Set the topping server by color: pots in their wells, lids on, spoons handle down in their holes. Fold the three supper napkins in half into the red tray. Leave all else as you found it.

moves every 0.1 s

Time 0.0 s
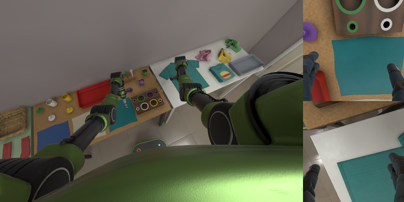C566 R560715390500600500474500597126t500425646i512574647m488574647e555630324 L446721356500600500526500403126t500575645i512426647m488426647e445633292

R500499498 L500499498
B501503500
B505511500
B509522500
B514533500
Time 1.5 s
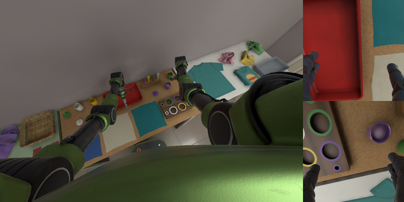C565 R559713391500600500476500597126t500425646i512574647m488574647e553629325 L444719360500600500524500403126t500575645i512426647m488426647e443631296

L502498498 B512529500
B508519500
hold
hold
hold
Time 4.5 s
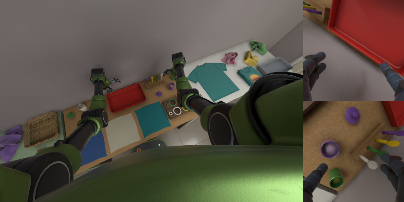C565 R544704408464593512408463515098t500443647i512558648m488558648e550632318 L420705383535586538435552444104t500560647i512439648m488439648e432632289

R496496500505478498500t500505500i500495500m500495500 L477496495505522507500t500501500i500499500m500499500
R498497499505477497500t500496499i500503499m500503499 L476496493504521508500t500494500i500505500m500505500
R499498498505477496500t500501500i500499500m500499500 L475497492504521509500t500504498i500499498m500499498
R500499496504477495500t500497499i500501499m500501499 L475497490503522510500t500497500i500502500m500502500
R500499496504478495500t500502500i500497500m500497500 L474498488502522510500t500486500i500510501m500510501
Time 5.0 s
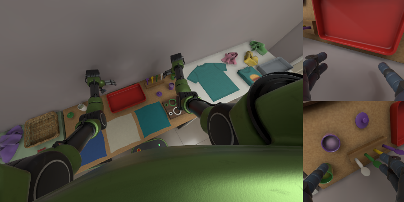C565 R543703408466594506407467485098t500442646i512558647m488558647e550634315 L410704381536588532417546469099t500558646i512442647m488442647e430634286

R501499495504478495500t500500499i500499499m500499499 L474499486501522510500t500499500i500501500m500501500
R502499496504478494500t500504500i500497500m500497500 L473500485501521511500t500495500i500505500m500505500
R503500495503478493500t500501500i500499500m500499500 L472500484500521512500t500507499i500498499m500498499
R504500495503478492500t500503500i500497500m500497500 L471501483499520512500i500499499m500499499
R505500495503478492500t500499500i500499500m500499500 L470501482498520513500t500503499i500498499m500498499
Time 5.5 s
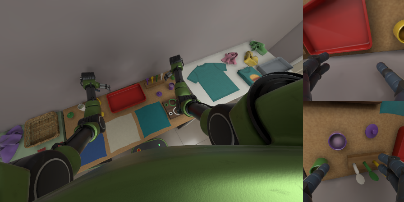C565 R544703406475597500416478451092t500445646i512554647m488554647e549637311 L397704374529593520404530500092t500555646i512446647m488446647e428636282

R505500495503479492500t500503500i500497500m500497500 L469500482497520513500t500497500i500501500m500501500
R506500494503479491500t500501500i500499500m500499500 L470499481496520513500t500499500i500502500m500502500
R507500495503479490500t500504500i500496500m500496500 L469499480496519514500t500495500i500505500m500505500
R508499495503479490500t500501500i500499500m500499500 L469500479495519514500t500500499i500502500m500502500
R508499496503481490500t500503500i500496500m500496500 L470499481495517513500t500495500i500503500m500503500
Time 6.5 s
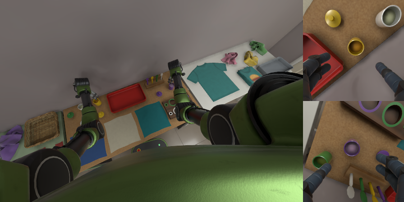C565 R550703404499600500446499416085t500448646i512551647m488551647e549641303 L375704361502600501409502542087t500552646i512448646m488448647e427640275

L495499496499502502500
L498499498
R500499499500499500500
hold
L501499499
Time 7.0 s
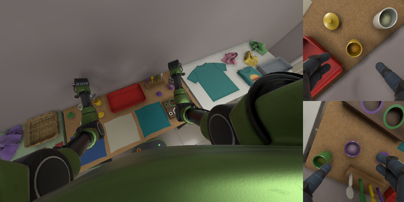C565 R550703404500600500449500414086t500448646i512551647m488551647e549642302 L374704360501600500410501543087t500552646i512448647m488448647e426640274

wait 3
R501499498 L501498498
hold
R501499497
R501498498 L501499498
hold
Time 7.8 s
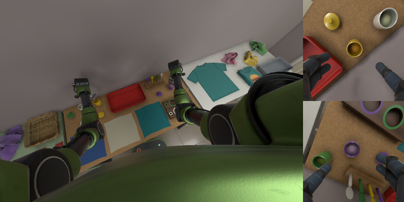C565 R550703403500600500449500414086t500448646i512551647m488551647e549642302 L374704360501600500410501543087t500552646i512448647m488448647e427640274

hold
hold
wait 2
Re499503502 Le500504501
Re499507502 Le500507501
Re499510502 Le500511501
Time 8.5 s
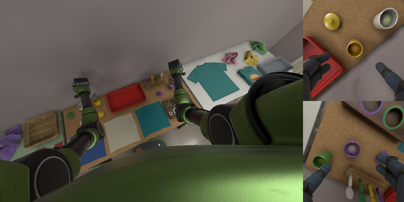C565 R550706403500600500448500415086t500448646i512551647m488551647e548646301 L374707361501600500410501544087t500552646i512448647m488448647e425644274

Re499512502 Le500512501
Re499514502 Le500514501
R500498499e499516502 L500498499e500516501
Re499518503 Le499518502
Re499520503 Le499520502
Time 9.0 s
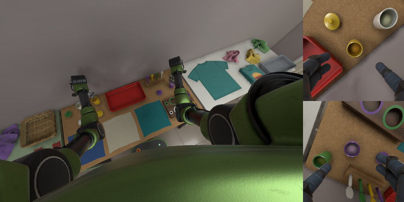C566 R547701398500600500449500414086t500448646i512551647m488551647e546647296 L371702354501600500410501543087t500552646i512448647m488448647e424646268

Re499521504 Le499522503
Re499523504 Le499523503
Re499523505 Le499524504
Re499524506 Le498524504
Re499524506 Le498524505
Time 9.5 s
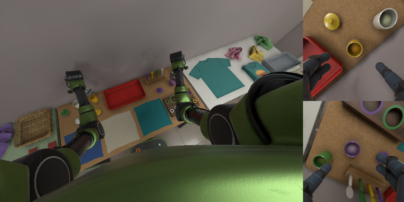C565 R549690400500600500449500414086t500448646i512551647m488551647e548646300 L373690356501600500410500543087t500552646i512448647m488448647e426645271

Re499524507 Le498524505
Re499523507 L501499499e498524506
Re499523508 Le497523506
Re499522508 Le497522507
Re499522509 Le497522507
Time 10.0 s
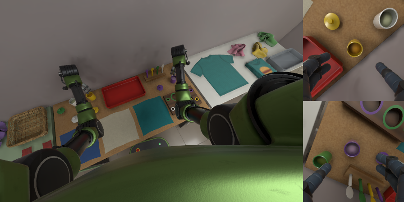C565 R551678401500600500449500414086t500448646i512551647m488551647e549645302 L375679358501600500410501544087t500552646i512448647m488448647e426644274

Re499522509 Le497522508
Re499522510 Le496522508
Re499522510 Le496522508
Re499521511 Le496521509
Re499519510 Le496519509
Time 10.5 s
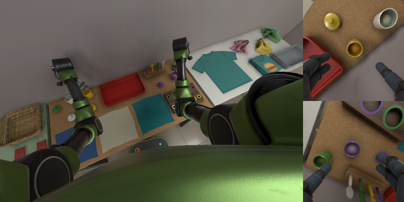C565 R551667401500600500449500414086t500448646i512551647m488551647e548643306 L375667358501600500410500544087t500552646i512448647m488448647e425642277

R501500499e499517509 L500500499e497517508
Re499514508 Le497514507
Re499511507 Le497512506
R500500499e499509506 Le498509505
Re499507505
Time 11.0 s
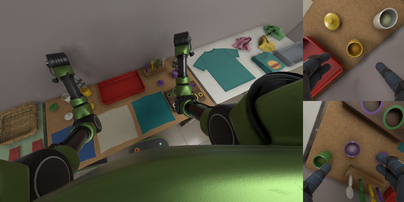C565 R549658400500600500449500414086t500448646i512551647m488551647e546641307 L373658357501600500410501544087t500552646i512448647m488448647e421639278

hold
hold
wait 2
R501503499 L500503499t500499500i500501500m500501500
R501507499t500499500i500499500m500499500 L500507500t500496500i500504500m500504500
R501515499t500504500i500496500m500496500 L500515500t500498500i500502500m500502500
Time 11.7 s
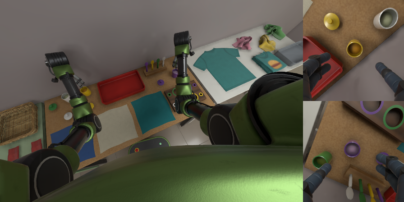C565 R549657400500600500449500414086t500448646i512551647m488551647e546640308 L373658357501600500410501544085t500551646i512449647m488449647e421639278

R502521500t500502500i500497500m500497500 L500521500500501501500t500493500i500506500m500506500
R502526500t500503500i500497500m500497500 L500526499t500498500i500502500m500502500
R502528500500501500500t500508500i500493500m500493500 L500527499t500494500i500505500m500505500
R502528500t500502500i500498500m500498500 L500527500t500501500i500500501m500499500
R502528500t500506499i500495500m500495500 L500527500i500501500m500501500
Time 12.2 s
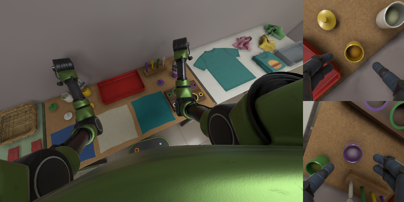C565 R549668400500600500448500414073t500454646i512545646m488545646e547642305 L372668357500600500410500544074t500545646i512454647m488454647e423641275

R502528499t500498499i500502500m500502500 L500528499i500499500m500499500
R501529499501500500500 L500528499t500501500
R501528499t500497500i500502500m500502500 L499527499
R501527499 L500526499
R500521499 L500521499
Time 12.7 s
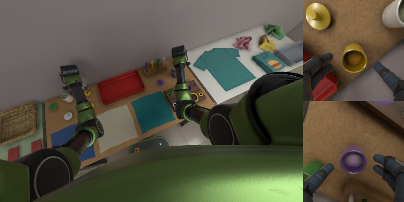C565 R550679400500600500448500415076t500453645i512546647m488546647e547644301 L372679357500600500410500544077t500547646i512453647m488454647e424642273

R500515499 L500515499
hold
L500503499
hold
Rt500505500i500496500m500496500 Lt500497500i500504500m500504500
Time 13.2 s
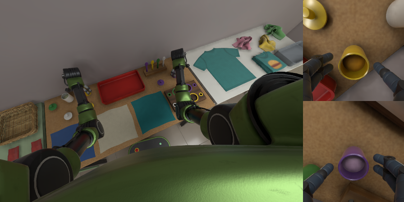C565 R550684400500600500448500415076t500452645i512546647m488546647e547644300 L372684357500600500410500544077t500547646i512453647m488453647e424643272

Ri500495500m500495500 Lt500496500i500505500m500505500
Rt500505500i500495500m500495500 Lt500496500m500505500
Rt500505500i500495500m500495500 Lt500496500i500505500m500505500
Rt500505500i500495500m500495500 Lt500495500i500505500m500505500
Rt500505500i500495500m500495500 Li500505500m500505500
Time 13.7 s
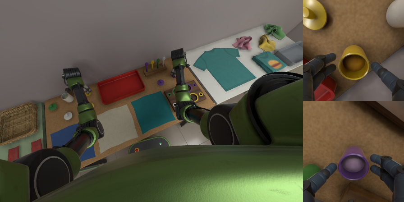C565 R550684400500600500448500415062t500460645i512539647m488539647e547644300 L372684357500600500410500544065t500542646i512460647m488460647e424643272

Rt500505500i500495500m500495500 Lt500495500i500505500m500505500
Rt500505500i500495500m500495500 Lt500495500i500505500m500505500
Rt500505500i500495500m500495500 Lt500495500i500505500m500505500
Rt500505500i500495500m500495500 Lt500495500i500505500m500505500
Rt500499500i500495500m500495500 Lt500499500i500505500m500505500
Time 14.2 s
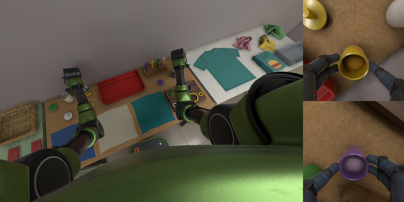C565 R550684400500600500448500415051t500465645i512533647m488533647e547644300 L372684357500600500410500544052t500536646i512467647m488467647e424643272

Rt500503500i500498500m500498500 Li500505500m500505500
Rt500509498i500494499m500494499 L501499499t500498500i500501500m500501500
Rt500516497i500491498m500491498 Lt500492498i500504499m500504499
Rt500517496i500489498m500489498 Lt500485497i500508498m500508498
Rt500517496i500488497m500488497 Lt500482495i500512497m500511497
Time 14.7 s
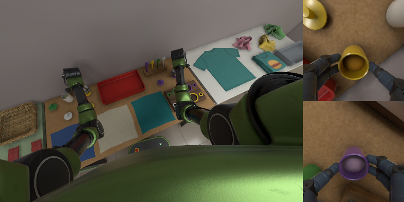C565 R550684400500600500448500415048t500467645i512532647m488532647e547644300 L372684357500600500410500544049t500534645i512468647m488469647e424643272

Ri500487497m500487497 Lt500484496m500512497
Lt500484496i500513497m500513497
hold
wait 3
R500497499
R500492499
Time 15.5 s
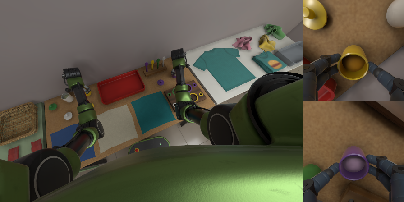C565 R550684400500600500448500415047t500467645i512532647m488532647e547644300 L372684357500600500410500544047t500533645i512468647m488469646e424643272

R500484499
R501477498
R503470496
R506466491
R510470483
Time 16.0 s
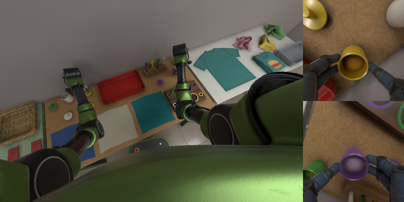C566 R551673399500600501448501415047t500467645i512532647m488532647e547644301 L372684357500600500410500544047t500533645i512468647m488469646e424643272

R515479475
R519489469
R521495466
R522498465
R521499464
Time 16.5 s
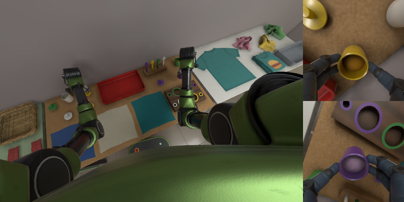C565 R559669386500600501448500415047t500467645i512532647m488532647e550648292 L372684357500600500410500544047t500533645i512468647m488469646e424643272

R521499464
R521499465
R522500465
R521502466
R518506470
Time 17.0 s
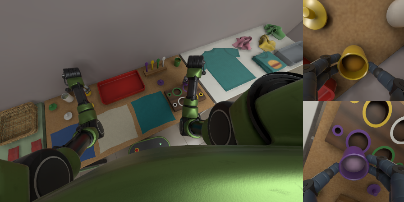C565 R567670373500600501448500414047t500467645i512532647m488532647e552652280 L372684357500600500410500544047t500533645i512468647m488469646e424643272

R514509475
R510510483
R506508490
R504505495
hold
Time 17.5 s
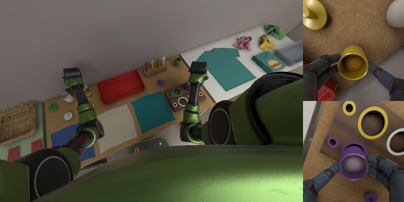C565 R571674366500600500448500415047t500467645i512532647m488532647e552653273 L372684357500600500410500544047t500533645i512468647m488469646e424643272

hold
R500499499
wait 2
R499499499
R498499499
R498501500
R498503500
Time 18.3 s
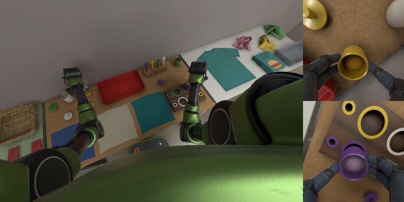C565 R571674366500600500448500415047t500467645i512532647m488532647e552653272 L372684357500600500410500544047t500533645i512468647m488469646e424643272

R499505499
R500506499
R500506499
R500506499
R500506499
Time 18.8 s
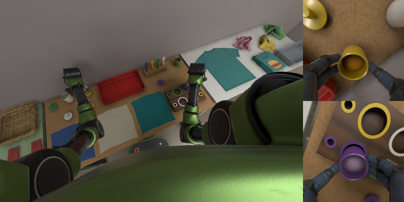C565 R570677366500600500448500415047t500467645i512532647m488532647e552653271 L372684357500600500410500544047t500533645i512468647m488469646e424643272

R501506499
R501507499
R500499499
Rt500514497
Lt500485497i500514497
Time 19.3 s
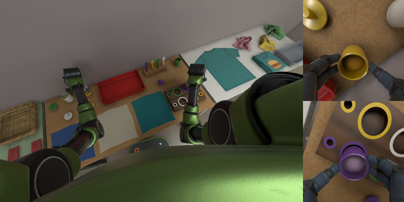C565 R571678366500600500448500415047t500467645i512532646m488532646e552653271 L372684358500600500410500544047t500533645i512468647m488469646e424643273

hold
hold
hold
R502500499
R502502499500499500500
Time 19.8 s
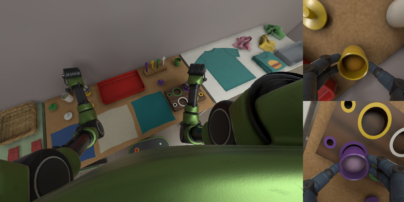C565 R571678366500600500448500414047t500467645i512532646m488532646e552653271 L372684357500600500410500544047t500533645i512469647m488469646e424643272

R502503499
R501504499
R500503499
R500502499
R500501499
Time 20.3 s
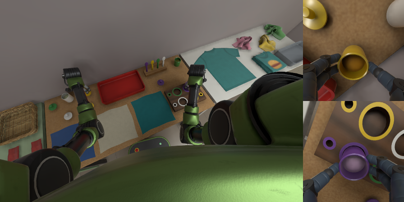C565 R571679366500600500449500414047t500467645i512532646m488532646e552653270 L372684357500600500410500544047t500533645i512469647m488469646e424643272

R500501499
hold
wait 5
R500500499
hold
hold
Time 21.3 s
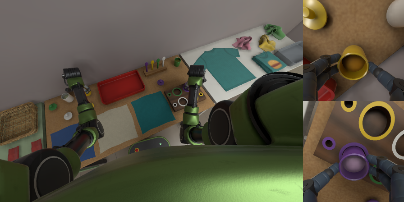C565 R571680366500600500449500414047t500467645i512532646m488532646e552654270 L372684357500600500410500544047t500533645i512469647m488469646e424643272

R501500499
R501501499
hold
R500501499
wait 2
Rt500508499i500493499m500493499
Rt500501500i500500501m500500501
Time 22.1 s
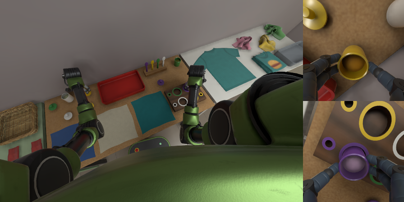C565 R571681366500600500449500414049t500466645i512533647m488533647e552654270 L372684357500600500410500544047t500533645i512469647m488469646e424643272

Rt500499500i500502500m500502500
Rt500498500i500503500m500503500
Rt500497500i500504500m500504500
Rt500492500i500508500m500508500
Rt500489500i500509500m500509500
Rt500492500
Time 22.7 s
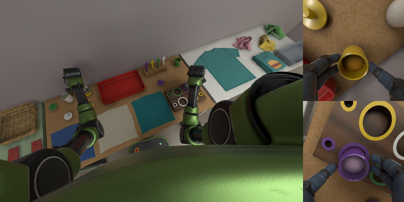C565 R571681366500600500449500414067t500457645i512541647m488541647e552654270 L372684357500600500410500544047t500533645i512469647m488469646e424643272

hold
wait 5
R500497499
R500493499i500501500m500501500
R500487499
R500480499500501500500t500498500i500502500m500502500
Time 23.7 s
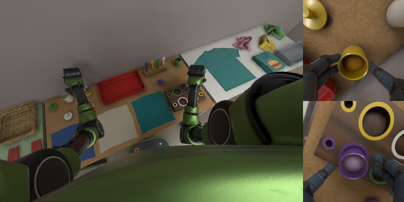C565 R571679366500600500449500414072t500455645i512544647m488544647e552654270 L372684357500600500410500544047t500533645i512469647m488469646e424643272

R500472501
R499467505i500502500m500502500
R497469518
R494475531
R492485541
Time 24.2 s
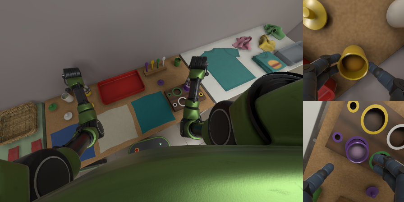C565 R570667371500600500448500415075t500453645i512546647m488546647e553652280 L372684358500600500410500544047t500533645i512469647m488469646e424643272

R491493546 Lt500486498m500514497
R490497547
R490498548t500499500i500501500m500501500
R490498548
R490499548
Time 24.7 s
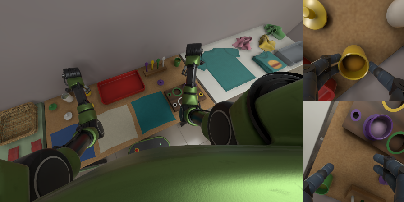C565 R566666389500600499448499415076t500453645i512546647m488546647e552646298 L372684357500600500410500544048t500534646i512469647m488470646e424643272

R490499548
R490499548
R490499548
R490499548
R490499548
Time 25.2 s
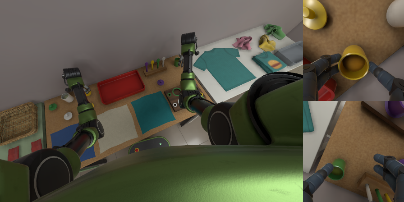C565 R562666412500600499448499415077t500452645i512546647m488546647e551635315 L372684357500600500410500544048t500534646i512469647m488470646e424643272

R490501547
R491510542
R492520536
R495530523
R498535512
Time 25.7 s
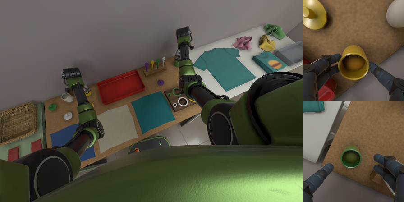C566 R558672430500600499448499414077t500452645i512546647m488546647e550623329 L372684357500600500410500544048t500534646i512469647m488470646e424643272

R500534503
R500529499
R500520498
R500513498
hold
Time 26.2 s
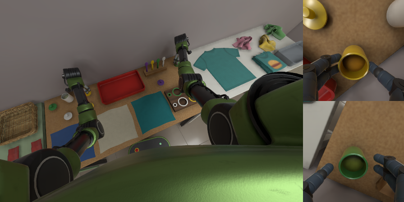C566 R558683431500600500448500414077t500452645i512546647m488546647e549622329 L372684357500600500410500544048t500534646i512469647m488470646e424643272

hold
hold
Rt500505500i500496500m500496500
Ri500495500m500495500
Rt500506500
